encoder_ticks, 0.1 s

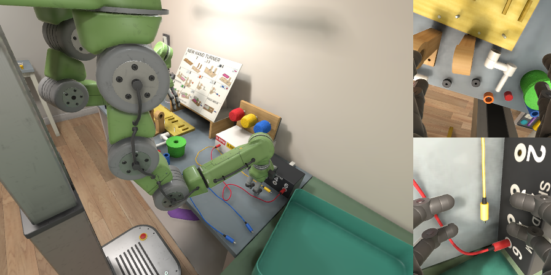R joints 18 -7 21 96 154 106 129, 519 -308 48, 41 0 -91, 91 1 41, 55, tips 18 -35 135, 18 36 135, -18 35 135, -18 -36 135. L joints 16 -26 88 55 108 162 -158, 448 303 187, 0 0 -100, 34 -94 0, 126, tips 18 74 147, 18 -74 147, -18 -74 147, -18 74 147. Torso joints 741. Base. Camera -60 -540 635, 59 58 -56, 74 -67 7
2256,1965,2290,3146,3799,3254,3515,55,18,-35,135,18,36,135,-18,35,135,-18,-36,135,2231,1758,3054,2669,3274,3890,245,126,18,74,147,18,-74,147,-18,-74,147,-18,74,147,741,0,0,2048

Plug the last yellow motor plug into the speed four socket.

2258,1970,2277,3134,3810,3228,3529,60,18,-38,139,18,38,139,-18,38,139,-18,-38,139,2231,1758,3054,2669,3274,3890,245,126,18,74,147,18,-74,147,-18,-74,147,-18,74,147,741,0,0,2048
